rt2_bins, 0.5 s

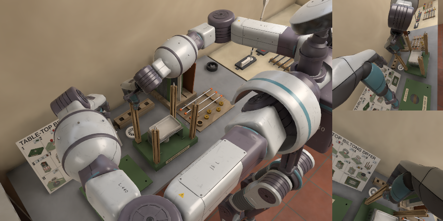R 558 312 300, -1 -1 -100, 100 -10 -1, 8, tips 21 37 153, 24 74 155, 9 56 79. L 458 519 427, 0 0 -100, -71 71 0, 119, tips 22 14 152, 30 -130 154, 6 -130 154. Base. Camera -192 769 1241, 50 -43 -75, -66 -75 0

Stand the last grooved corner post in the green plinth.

0 128 128 121 128 128 128 255 128 128 128 128 128 128 128 128 128 128 128 128 128 128 128 0 128 128 128 128 128 128 128 128 128 128 128 128
